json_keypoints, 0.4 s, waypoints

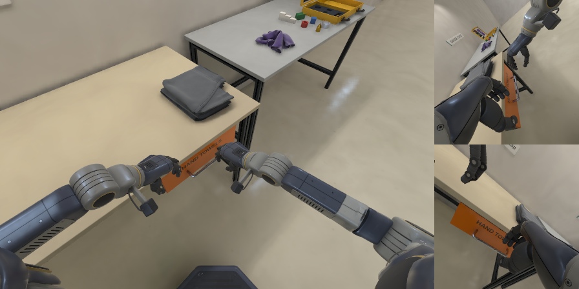R 496 -24 827, 24 21 -95, 71 63 32, 29, tips 15 25 125, 21 68 125, 4 69 125, -13 69 121, -27 71 109. L 389 145 893, 12 -8 -99, -82 55 -14, 49, tips 15 -15 124, 21 -78 126, 4 -78 125, -12 -79 122, -28 -81 109. Base. Head 0 52. Camera 108 1 1437, 61 0 -79, 0 -100 0
{"right": {"points": [467.3, -50.0, 941.1, 479.0, -39.7, 819.6, 513.4, -9.0, 835.3], "thumb": [14.7, 24.7, 124.6], "index": [20.7, 68.1, 125.2], "middle": [4.0, 68.9, 125.0], "ring": [-12.6, 68.7, 121.4], "little": [-27.4, 71.1, 109.2]}, "left": {"points": [375.6, 154.5, 1011.6, 361.4, 163.8, 888.0, 417.6, 125.8, 897.6], "thumb": [15.3, -14.9, 124.3], "index": [21.0, -78.5, 125.5], "middle": [4.0, -78.4, 125.3], "ring": [-12.2, -78.9, 121.9], "little": [-27.5, -81.2, 109.4]}, "base": [0.0, 0.0, 0.000], "head": [0.002, 0.907]}

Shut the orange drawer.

{"right": {"points": [464.7, -52.6, 946.6, 475.3, -43.3, 824.9, 510.0, -12.3, 840.1], "thumb": [14.6, 24.8, 124.6], "index": [20.7, 68.3, 125.8], "middle": [4.0, 69.0, 125.4], "ring": [-12.6, 68.5, 121.4], "little": [-28.1, 71.3, 109.2]}, "left": {"points": [375.7, 154.4, 1011.6, 361.4, 163.8, 888.0, 417.7, 125.7, 897.6], "thumb": [15.2, -15.4, 124.1], "index": [21.1, -79.1, 125.7], "middle": [4.0, -78.3, 125.3], "little": [-27.4, -81.3, 109.6]}, "head": [0.000, 0.907]}
